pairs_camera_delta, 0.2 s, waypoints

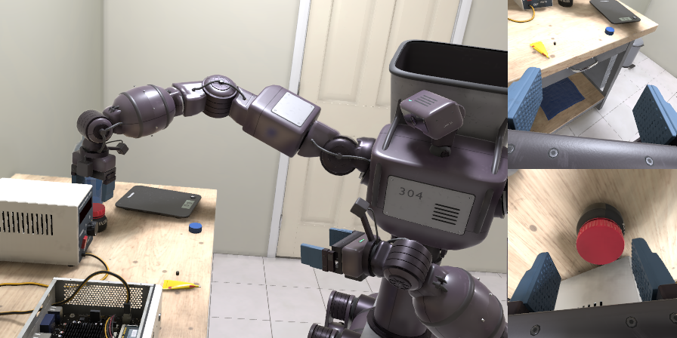R -412 57 1243, -15 92 36, 94 24 -23, 74. L 134 152 955, -77 -9 63, 64 -19 75, 94. Camera 1516, 10 -94 -34

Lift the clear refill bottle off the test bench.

R: position x=-5 y=-60 z=+8 rotation rx=+5.5 ry=-20.7 rz=-2.5 | L: position x=+0 y=+0 z=+0
